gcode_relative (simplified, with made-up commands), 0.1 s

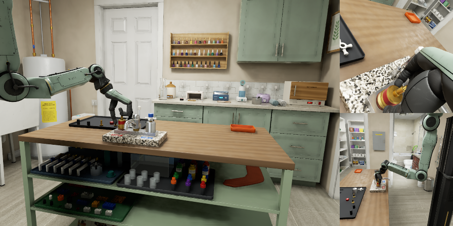R 519 -176 915, 1 0 -100, 60 -80 0, 26, tips 19 25 149, 19 88 150, 8 52 89, -13 49 80. Base. Camera -400 -786 1143, 92 35 -17, 36 -93 2

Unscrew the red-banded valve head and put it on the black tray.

M100 (index) 0.2 0.7 1.1
